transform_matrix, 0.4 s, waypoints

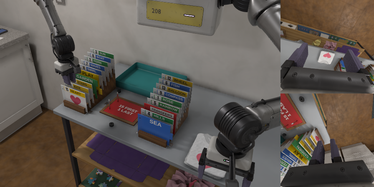R 186 -438 286, 0 0 -100, 96 -29 0, 18. L 536 289 387, 0 0 -100, 0 -100 0, 94. Base. Camera 1016 275 943, -75 -33 -57, -40 92 0
right matrix: 0.289 0.957 0.001 0.186 0.957 -0.289 -0.003 -0.438 -0.002 0.002 -1.000 0.286; gripper: 0.018
left matrix: 1.000 0.000 0.000 0.536 0.000 -1.000 -0.001 0.289 0.000 0.001 -1.000 0.387; gripper: 0.094
base: 0.000 0.000 0.000

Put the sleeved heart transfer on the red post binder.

right matrix: 0.125 0.992 0.004 0.128 0.992 -0.125 -0.002 -0.472 -0.001 0.004 -1.000 0.268
left matrix: 1.000 0.000 0.000 0.536 0.000 -1.000 0.000 0.289 0.000 0.000 -1.000 0.387
